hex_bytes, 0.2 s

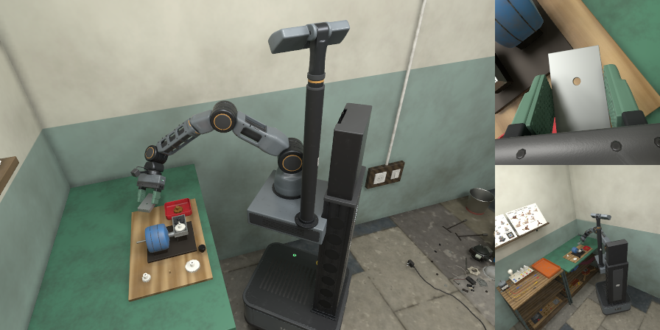R -446 809 967, -17 69 -70, -98 -1 22, 51. Base. Camera 931, -3 56 83, 100 6 0

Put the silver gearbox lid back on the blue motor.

8B95DC7B892C8016D0912800800800
